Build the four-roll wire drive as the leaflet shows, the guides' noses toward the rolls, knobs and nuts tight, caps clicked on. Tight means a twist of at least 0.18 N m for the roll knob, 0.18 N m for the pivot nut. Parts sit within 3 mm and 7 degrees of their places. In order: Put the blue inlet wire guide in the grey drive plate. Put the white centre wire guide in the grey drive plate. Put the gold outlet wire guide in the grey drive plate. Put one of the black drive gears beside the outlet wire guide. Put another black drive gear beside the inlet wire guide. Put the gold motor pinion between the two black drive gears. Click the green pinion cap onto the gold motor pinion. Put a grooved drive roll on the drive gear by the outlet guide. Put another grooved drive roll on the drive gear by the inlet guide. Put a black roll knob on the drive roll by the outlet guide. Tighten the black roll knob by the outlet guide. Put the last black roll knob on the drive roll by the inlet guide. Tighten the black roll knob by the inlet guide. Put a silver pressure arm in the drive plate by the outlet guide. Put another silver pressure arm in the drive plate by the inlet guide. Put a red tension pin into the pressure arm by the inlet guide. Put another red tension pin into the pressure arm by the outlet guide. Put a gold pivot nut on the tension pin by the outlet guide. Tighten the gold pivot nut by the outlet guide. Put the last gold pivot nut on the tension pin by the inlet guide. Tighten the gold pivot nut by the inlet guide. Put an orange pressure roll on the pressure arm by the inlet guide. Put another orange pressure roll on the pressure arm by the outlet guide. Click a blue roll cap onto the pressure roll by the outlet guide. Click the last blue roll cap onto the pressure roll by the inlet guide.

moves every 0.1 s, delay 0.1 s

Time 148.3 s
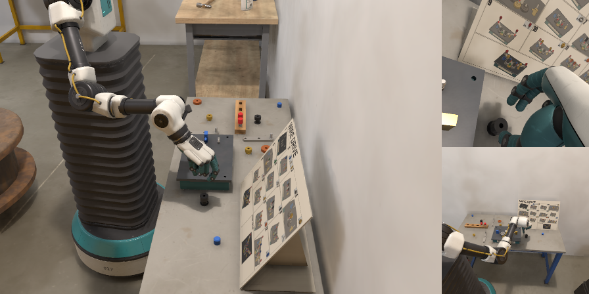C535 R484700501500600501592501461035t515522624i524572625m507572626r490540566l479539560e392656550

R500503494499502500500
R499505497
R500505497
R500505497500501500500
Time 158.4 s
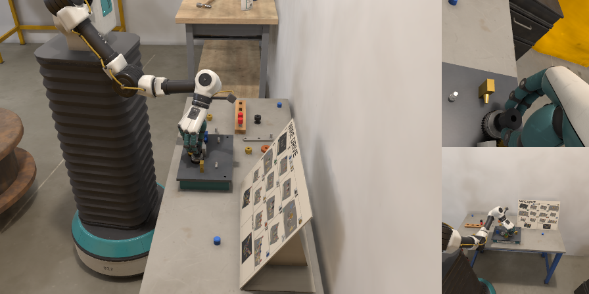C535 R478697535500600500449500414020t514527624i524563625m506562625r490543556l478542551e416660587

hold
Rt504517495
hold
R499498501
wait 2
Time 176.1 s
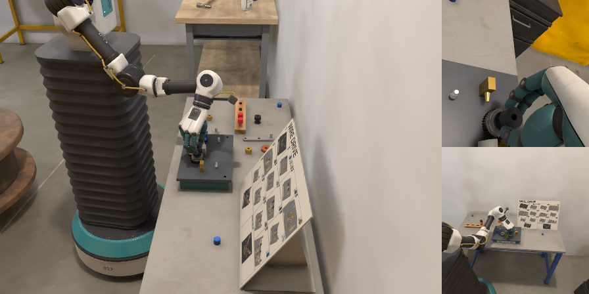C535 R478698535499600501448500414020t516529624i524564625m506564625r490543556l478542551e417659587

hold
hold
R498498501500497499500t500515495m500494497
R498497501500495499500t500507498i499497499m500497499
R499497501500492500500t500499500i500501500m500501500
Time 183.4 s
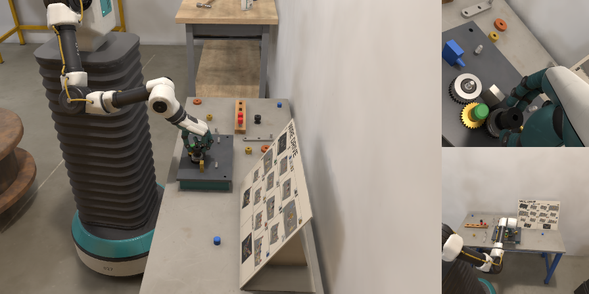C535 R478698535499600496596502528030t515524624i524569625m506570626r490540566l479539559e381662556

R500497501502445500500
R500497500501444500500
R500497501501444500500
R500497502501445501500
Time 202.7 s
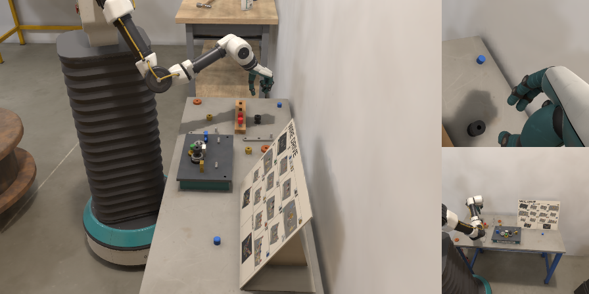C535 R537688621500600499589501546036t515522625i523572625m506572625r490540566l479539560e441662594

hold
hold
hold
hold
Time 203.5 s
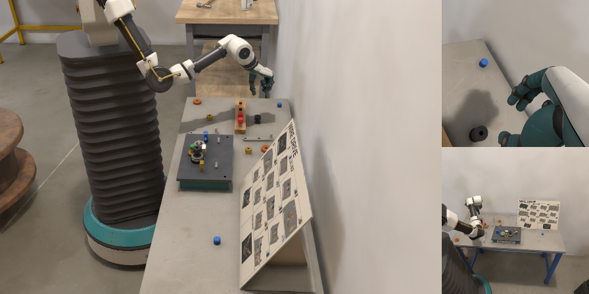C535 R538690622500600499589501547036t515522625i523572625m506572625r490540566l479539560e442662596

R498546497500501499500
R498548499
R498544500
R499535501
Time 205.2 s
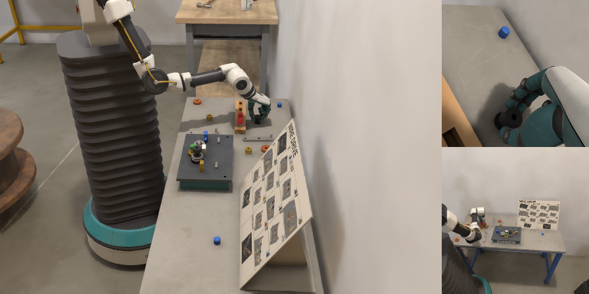C535 R537718620500600500589500545023t515528625i524566626m506565626r490540566l479539560e437666601

Rt501514496i499494498m500494497
Rr500500497l501501497
R499492501r500500497
R499480501r500500497l500500498
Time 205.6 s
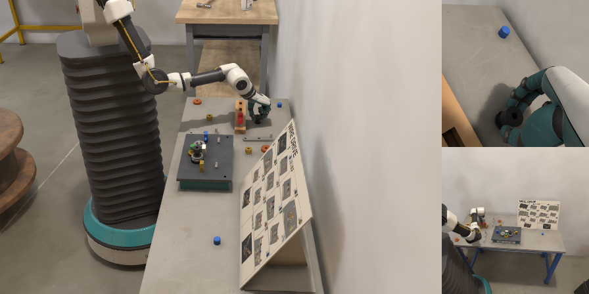C535 R537718620500600500589500545021t515530624i523566625m507566625r490540563l479539557e437666601

R498471501500493499500r500500497l500500498
R496470501500481499500
R495473500500471500500r500501497l500501498
R496475500500466501500
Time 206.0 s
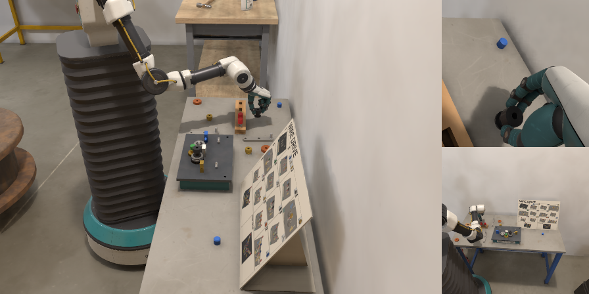C535 R537710621501600500586499551021t515530624i524566625m507566625r490540560l479540554e438664596

R495478500500463501500
R495480501501463500500r500501499l500501498
R494481501501462500500
R493481501500463500500
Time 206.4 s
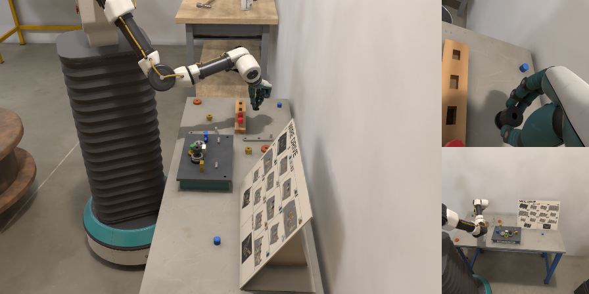C535 R535701620500600499548500588021t515530624i524566625m507566625r490541557l478541552e446658590

R492481501500463500500t501512497r500501499
R490482500500463501500
R489481500500463501500
R487481501500465501500
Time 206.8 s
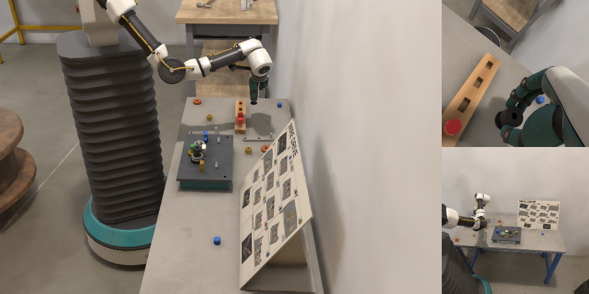C535 R532694620501600500500500600021t515530624i524566625m507566625r490542556l478542551e456652593

R489484501500474500500
R493491501500487500500
R497496500500496501500
hold
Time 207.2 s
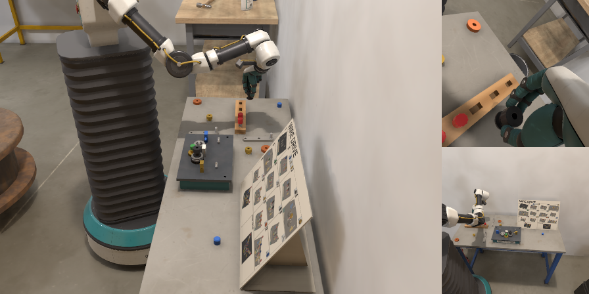C535 R528689620501600500465501594021t515530624i524566625m507566625r490542556l478542551e461648597

R499498501
hold
B499500493
B498500480
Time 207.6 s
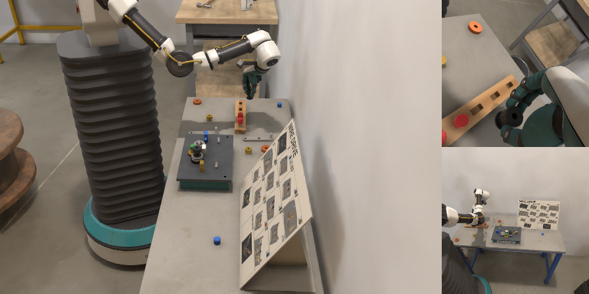C535 R528689620500600500464500593021t515530624i524566625m507566625r490542556l478542551e462648597

B496501466
B494502453
B493502442
B492502434
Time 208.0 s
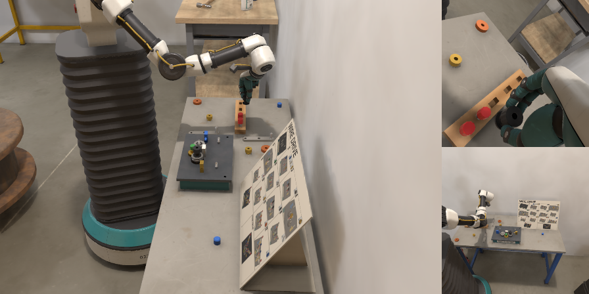C535 R522689607500600500473500596021t515530624i524566625m507566625r490542556l478542551e454648590

B491502429
B491502427
B491502428
B492502432
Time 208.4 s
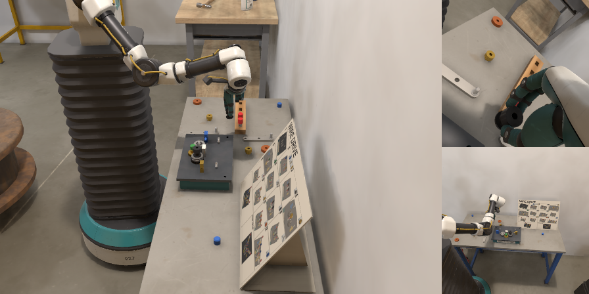C535 R507689582500600500491500600021t515530624i524566625m507566625r490542556l478542551e434648577

B493502437
B494502447
B495501458
B496501472
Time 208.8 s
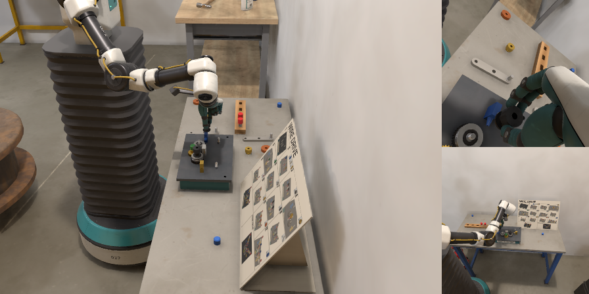C535 R484689558500600500513500599021t515530624i524566625m507566625r490542556l478542551e415648570

B498500486
hold
hold
hold
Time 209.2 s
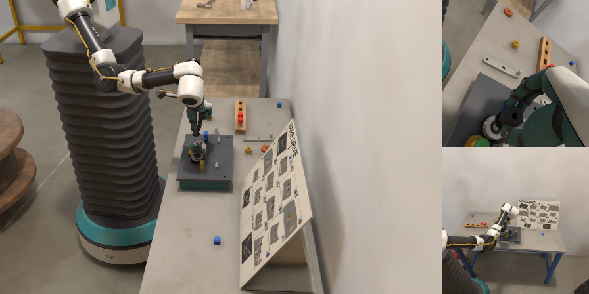C535 R477689553500600500518500598021t515530624i524566625m507566625r490542556l478542551e409648568

hold
hold
hold
R500500501
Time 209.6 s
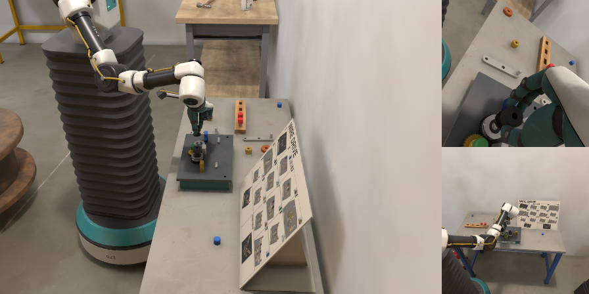C535 R477689553500600500518500598021t515530624i524566625m507566625r490542556l478542551e409648568

R501502501
R502503501
R502504501
R501504501
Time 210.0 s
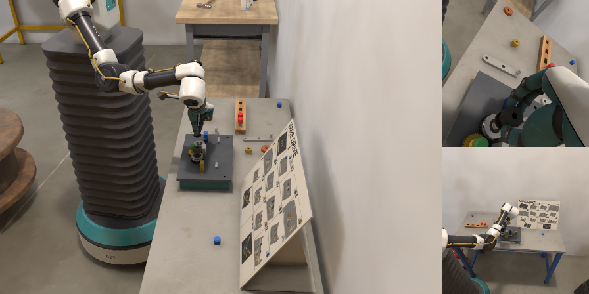C535 R478690553500600500518500598021t515530624i524566625m507566625r490542556l478542551e410648569

R501504502
R501504502
R500504501
R499504501
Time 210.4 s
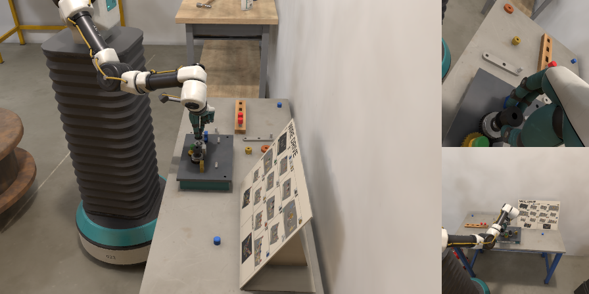C535 R479693553500600500518500598021t515530624i524566625m507566625r490542556l478542551e411648570

R499504501
R499504501
R500504501
R499504501
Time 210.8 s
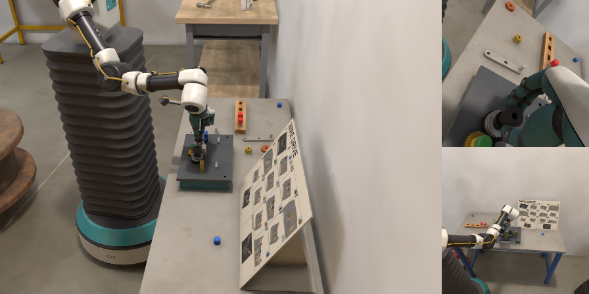C535 R479695553500600500518500598021t515530624i524566625m507566625r490542556l478542551e411648570

R499504501
R499502501
R499500502
hold
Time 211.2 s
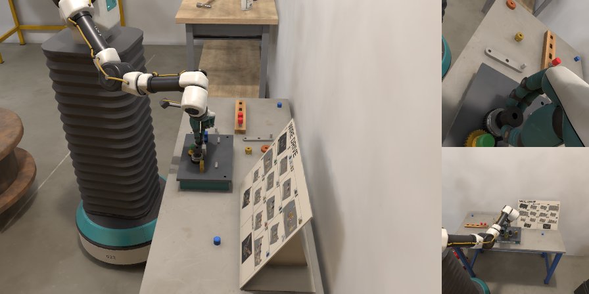C535 R479697553500600500518500598021t515530624i523566625m507566625r490542556l478542551e412648571

hold
R499499501500506500500t502514496i499493498m499493498r499501499
R499499501500514500500t502515496
R498499501500532500500
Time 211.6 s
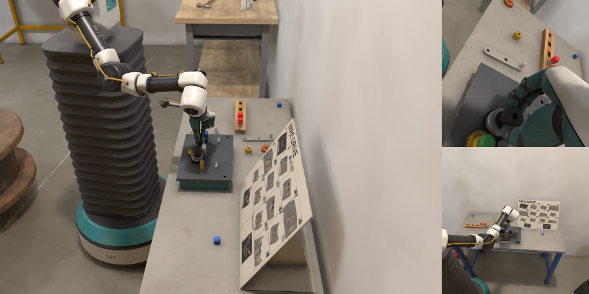C535 R479697553500600500523500597021t515530624i523566625m506565625r490543556l478542551e411648570

R498499501499547500500m500493498
R498499501500556500500
R499499501500557499500
R499500502500557499500
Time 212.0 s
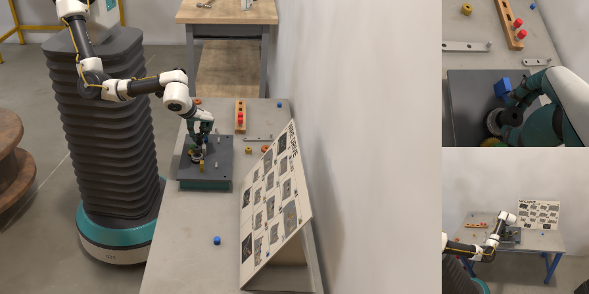C535 R479697553499600500576501565020t515531624i524566625m506566625r490543556l478542551e393655568

R499499502500557499500
R500499502500557499500
R500499501499556500500
R500499501499557500500
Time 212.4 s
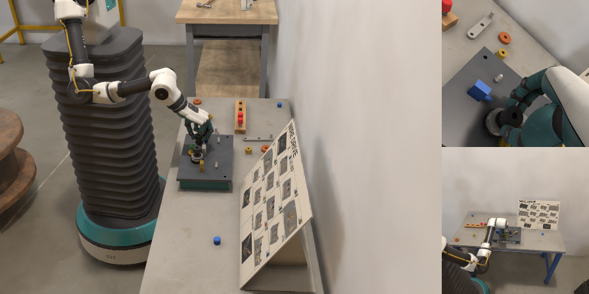C535 R478697553500600501600500494021t515530624i524566625m506565625r490543556l478542551e381664576

R500499501499558500500
R500499501499560500500
R501499501499561501500
R501499500499562501500
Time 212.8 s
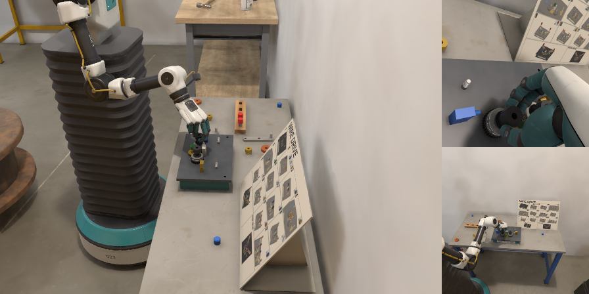C535 R478697553500600501565500424021t516530624i524566625m506565625r490543556l478542551e388670597

R501499500499562501500
R500499500499563501500
R500499500499562501500
R500499500499556501500
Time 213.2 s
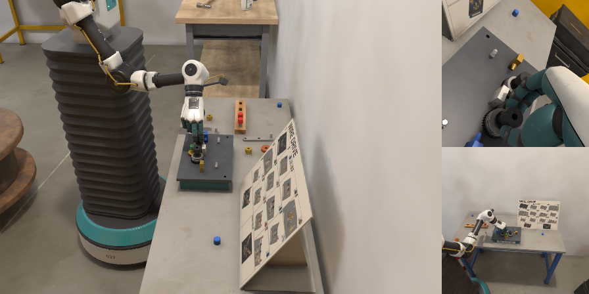C535 R479697554500600501486501401021t516530625i523565625m506565625r490543556l478542551e406666607

R499498500499534501500
hold
hold
hold
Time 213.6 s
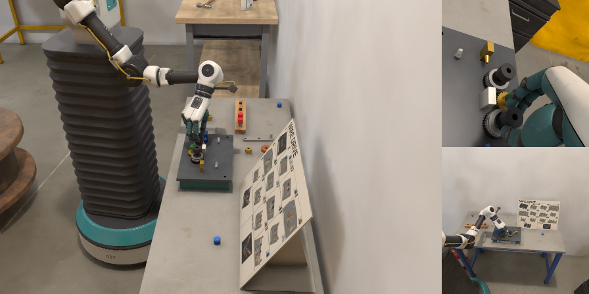C535 R479697553500600500448500415021t515529625i523565625m506565625r490543556l478542551e418659605

R499499500499498500500t501510497i500496499m500496498
R499499500499496500500t500502500i500499500m500499500
R499499500500493500500t500499500i500502500m500502500
R499499500500488500500t500497500i500504500m500504500
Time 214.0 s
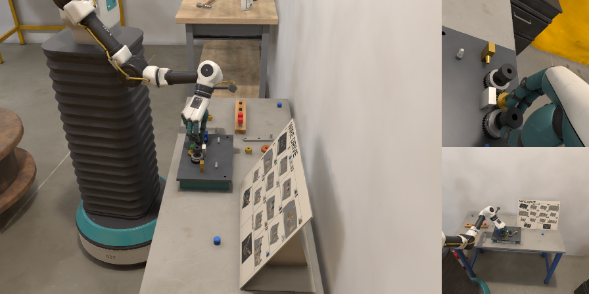C535 R479697553500600500451500413022t515528625i524566625m506565625r490543556l478542551e418659606

R500499500500470500500t500497500i500504500m500504500
R499499501500450500500i500501500
R498498501500438500500i500498500
R498497501500435499500t500498500i500498500r500499502l500499501
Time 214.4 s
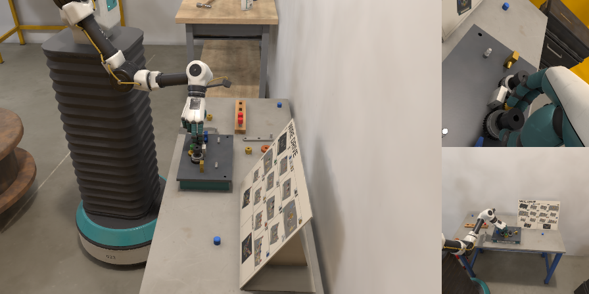C535 R479698553499600501498501400029t515525625i524569625m506569625r490543556l478542551e409665607

R499497501500436499500t500499499i500500501r500499504l500498504
R500498501499436499500i500501500l501497504
R501498501499438499500i500501500r500499506l501499505
R501497501500440499500i500501500r500500504
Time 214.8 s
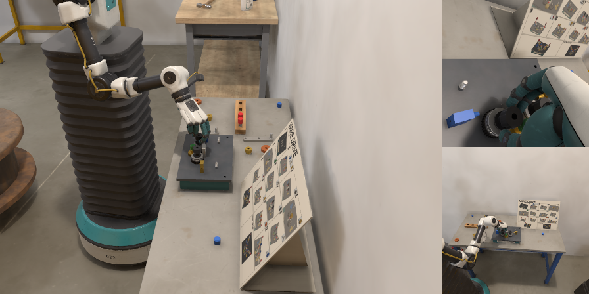C535 R479698553499600500568501427030t515524624i524568625m506569625r490542559l478540554e390670599

R500497501501442500500r500501503l501500503
R500497502501444500500r500500502
R500497502501444500500l500500502
R500497501502444499500
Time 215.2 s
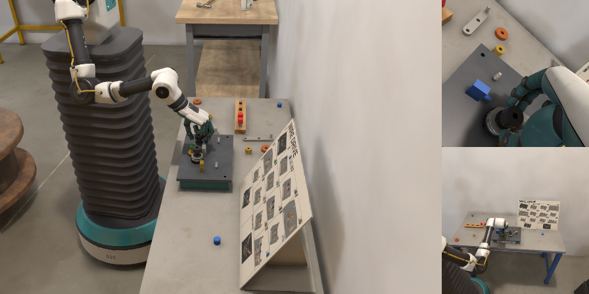C535 R479698553499600498600501508030t515524624i524569625m506569625r490541564l479539558e382665579

R500498500502444500500r500499501l500500501
R501497500501443500500
R501496501501443500500r500499501
R500497502501444500500
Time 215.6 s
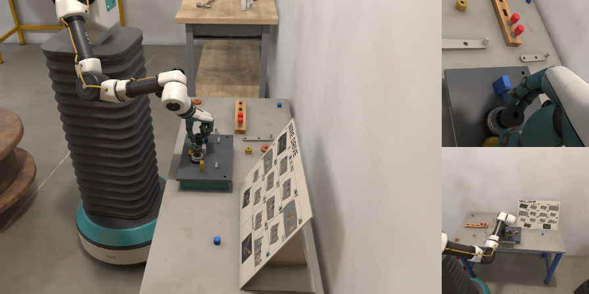C535 R479698553500600498566502576030t515524624i524569625m506569625r490540565l478539560e392656568

R500497502501445500500
R500496503501455501500
R499496503501475501500
hold
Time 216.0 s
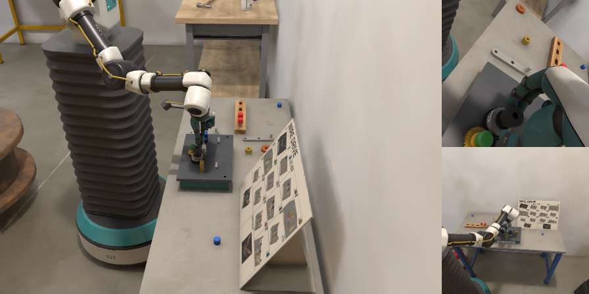C535 R479698553501600499509501600030t515524624i524569625m506569625r490540566l478539560e414647572

R498497501
hold
Rt500504500i500496500m500496500
R499499502500501500500i500495500
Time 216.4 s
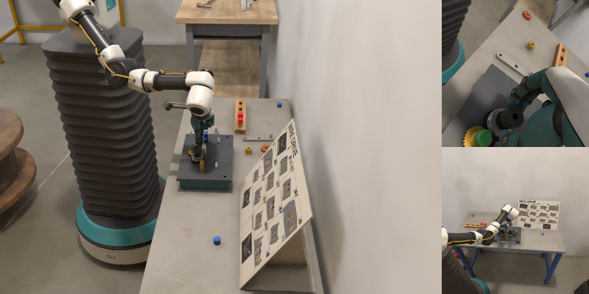C535 R479697553500600499502501600030t515524624i524569625m506569625r490540566l478539560e417645572

R499499502500503500500i500495500m500495500
R499498501500506500500t500503500i500501500
R499498501500511500500i500498499m500499499
R499499500500526500500t501510497i499494498m500496498r500501498l501500498
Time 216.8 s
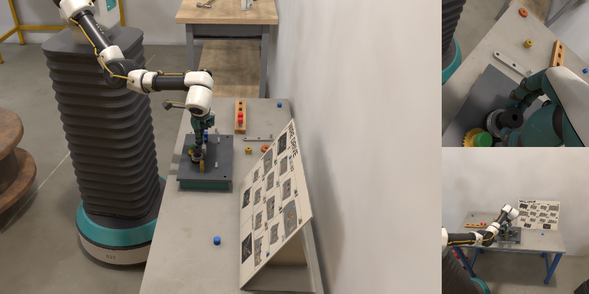C535 R479697553500600500508500600024t515527624i524566625m506565626r490540566l478539560e416646572

R499499500499543500500t501513496i499492498m500494497r500500497
R498498501499553500500r500500497l501500497
R498498501500556499500t502513497i498491498m500493498r500500497
R499498501500556499500t503516495i498490497m500491497r500500497l501500497
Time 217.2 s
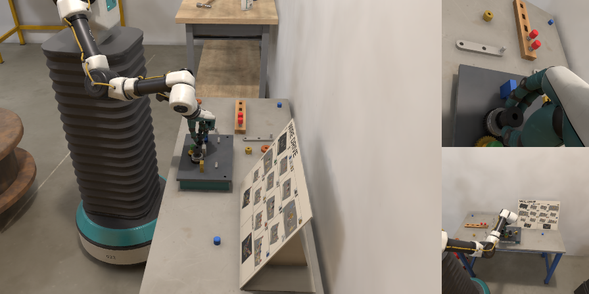C535 R479698553499600499562502579021t514529623i524565625m506565625r490540563l479539557e399654569

R499498501500556499500r500500497
R500498502500556499500r500500497l500500498
R500498502499556500500m499492497r500501497l500500498
R500498501499557500500
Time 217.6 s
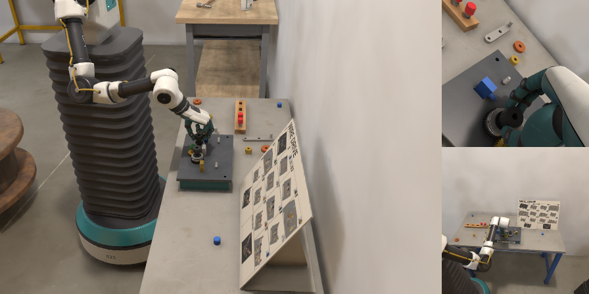C535 R479698553499600500597501523020t515529624i524565625m507564625r490540560l479539554e383662573

R500498501499557500500r500501498l500501498
R500498501499559500500
R500498501499560501500
R500498501499562501500r500501499l500501499
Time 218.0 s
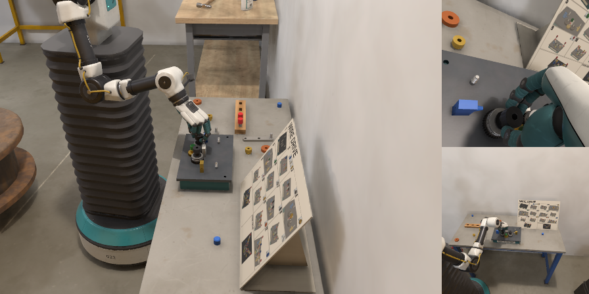C535 R479698553499600501579501439020t515529624i524565625m506564625r490541557l478540552e386670592

R500498501498564501500
R500498501498565501500
R500498500499565501500t503517495r499502499l500501500
R500498500499565501500
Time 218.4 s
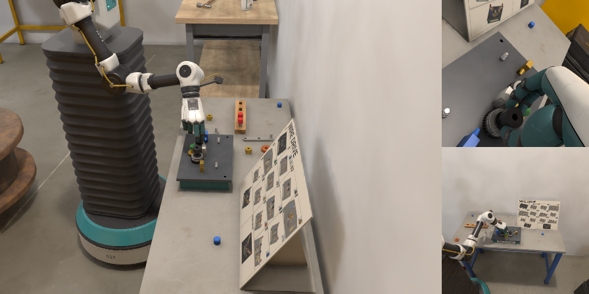C535 R479698553500600501504501400020t515529624i524564625m506564624r490542556l478541551e402668606

R500497500499552501500
R500497500499529502500
hold
Ri499493498m500494498
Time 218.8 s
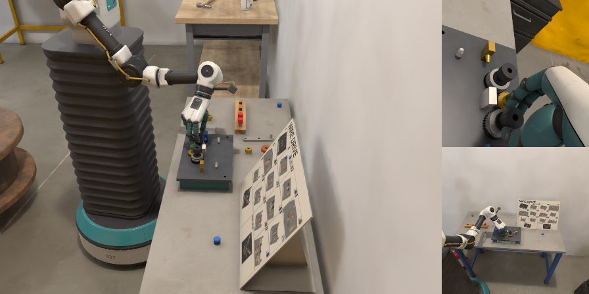C535 R479698553500600501448501415020t514528624i523564625m506563624r490543556l478542551e418659605

hold
Rt503513497i499494499m500496499
R499497501500498500500t501504499i500498499m500498499
R499497501500496500500t500499500i500501500m500501500
R499498501500493500500t500497500i500503500m500503500
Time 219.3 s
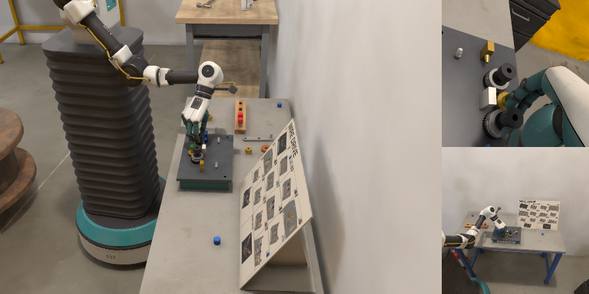C535 R479698553500600501448501414021t514528624i524564625m506564625r490543556l478542551e418659605

R500498501500487500500
R500498502500469500500
R499498502500450500500
R498498502500439500500i500501500m500502500r500498502l500499502
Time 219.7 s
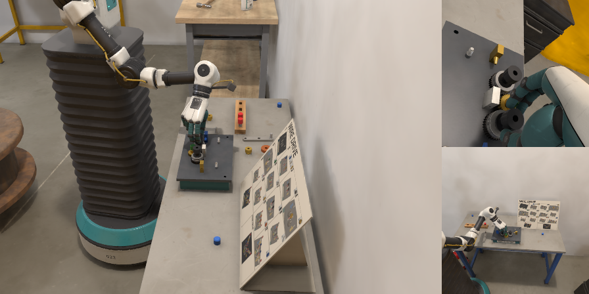C535 R479698553499600501468501405027t514525624i524567625m506567625r490543556l478542551e413662606

R498498501499436499500i500502500r500499504
R499498500499435499500r500498507l501498505
R500498501500436499500t501499500m501501500l501499503
R500498501500439499500r500500504
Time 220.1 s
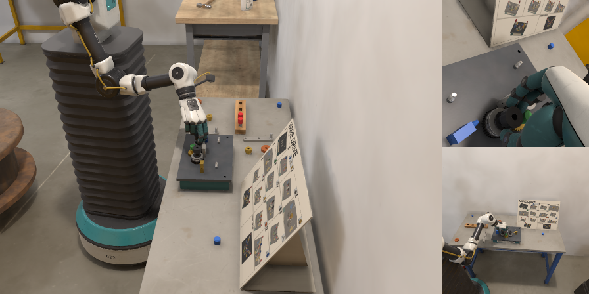C535 R479698553499600500552501414029t514525624i524569625m506569625r490542560l478540554e394670602

R500498501500442499500r500500502l501499503
R500498501501443500500r500500502
R500498502501443500500
R500498501501444500500r500500501l500500502
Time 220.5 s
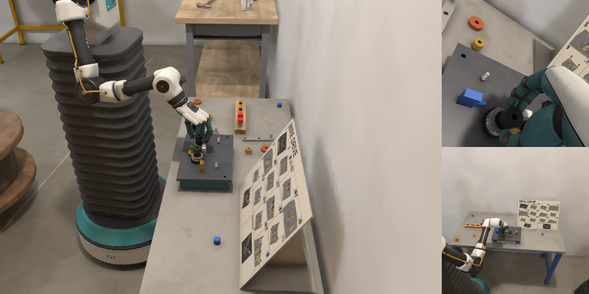C535 R479698553499600498595501470030t515524624i524569625m507569625r490541564l479539557e382667584

R500498501501444499500r500499501
R500497500501444500500
R500497501501444500500
R501497501501444500500
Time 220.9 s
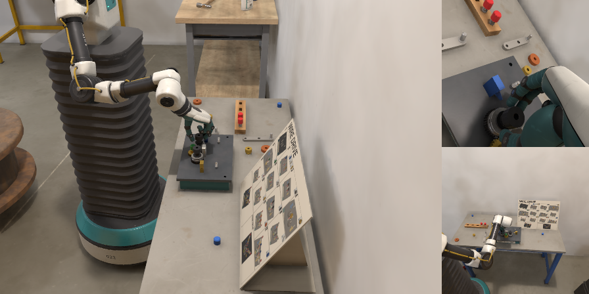C535 R479698553500600498589502546030t515524624i524569625m507569625r490540566l479539560e387659569

R500498502502444501500
R500497501501445501500
R499496502501455501500
R499496503501474501500
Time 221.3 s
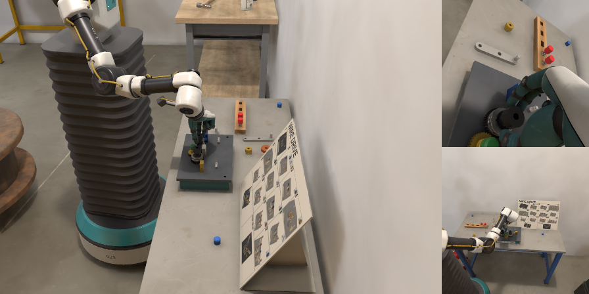C535 R479698553501600498533501595030t515524624i524569625m507569625r490540566l478539560e409650570

R498497502
hold
hold
hold
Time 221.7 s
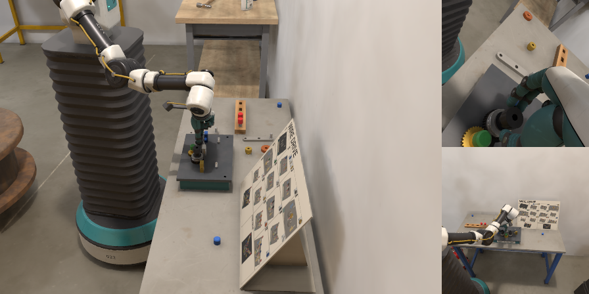C535 R479698553501600499501500600030t515524624i524569625m507569625r490540566l478539560e417645573

hold
R500498502500502500500t500504500i500496500m500496500
R499498502500504500500
R498499501500507500500i500496500m500496500
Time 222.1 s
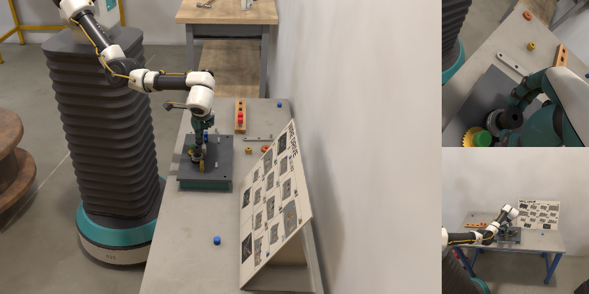C535 R479698553501600500502500600028t515525624i524568625m507568625r490540566l478539560e417645573

R499499501500512500500t500501500i500501500m499500500
R499499501499528500500t501507498i499497499m499497499r500500499l500500498
R499498500499544500500t502515496i499494498m500494497r500500497l501500497
R498498501500553499500t502518495i499491498m500492497
